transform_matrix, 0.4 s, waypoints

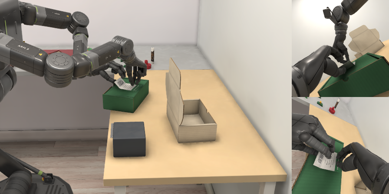R 581 19 900, 0 0 -100, 55 83 0, 5, tips 15 37 124, 24 57 125, 6 57 126, -10 40 66, -21 39 60. L 519 45 907, 78 -32 -53, -49 20 -85, 28, tips 15 -24 125, 24 -67 125, 6 -66 125, -10 -40 66, -21 -39 59. Base. Camera 580 -1414 1455, 4 92 -40, 100 -4 1
right matrix: -0.833 0.553 0.003 0.581 0.553 0.833 0.001 0.019 -0.002 0.002 -1.000 0.900; gripper: 0.005; thumb: 0.015 0.037 0.124; index: 0.024 0.057 0.125; middle: 0.006 0.057 0.126; ring: -0.010 0.040 0.066; little: -0.021 0.039 0.060
left matrix: -0.380 -0.491 0.784 0.519 -0.925 0.199 -0.323 0.045 0.003 -0.848 -0.530 0.907; gripper: 0.028; thumb: 0.015 -0.024 0.125; index: 0.024 -0.067 0.125; middle: 0.006 -0.066 0.125; ring: -0.010 -0.040 0.066; little: -0.021 -0.039 0.059
base: 0.000 0.000 0.000

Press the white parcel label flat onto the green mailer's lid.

right matrix: -0.833 0.553 0.003 0.572 0.553 0.833 0.001 0.022 -0.002 0.002 -1.000 0.882; gripper: 0.006; thumb: 0.015 0.036 0.124; index: 0.024 0.058 0.126; middle: 0.006 0.057 0.125; ring: -0.010 0.040 0.067; little: -0.021 0.039 0.059
left gripper: 0.025; thumb: 0.015 -0.028 0.124; middle: 0.006 -0.067 0.125; little: -0.021 -0.039 0.060
